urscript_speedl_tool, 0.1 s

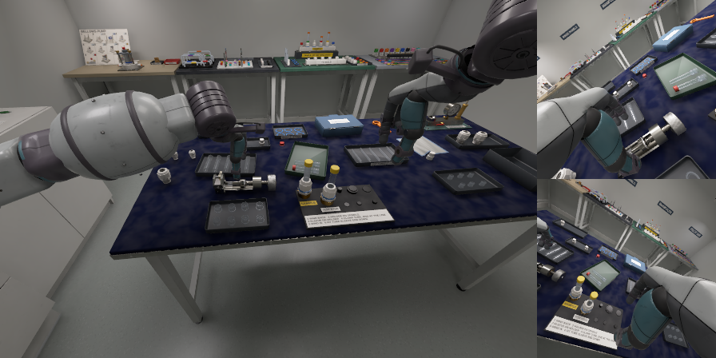R 267 237 393, 0 100 0, 7 0 100, 37, tips 22 18 153, 21 98 155, 9 55 93. L -93 384 526, -1 100 2, -2 2 -100, 76, tips 21 -9 153, 30 -107 155, 6 -104 154. Base. Head -1 40. Camera 494, 0 65 76, 100 0 0

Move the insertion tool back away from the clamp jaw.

speedl(in_tool([0.000, 0.000, 0.000, 0.00, 0.00, 0.00]), a=5) # right
rq_move(175) # right
set_thumb([0.000, 0.000, 0.000]) # right
set_index([0.000, 0.000, 0.000]) # right
set_middle([0.000, 0.000, 0.000]) # right
speedl(in_tool([0.028, 0.006, 0.012, -0.05, 0.02, -0.22]), a=5) # left
rq_move(106) # left
set_thumb([0.000, 0.000, 0.000]) # left
set_index([0.000, 0.009, 0.001]) # left
set_middle([0.000, 0.017, 0.000]) # left
set_base([0.000, 0.000, 0.00])
set_head([0.00, 0.00])
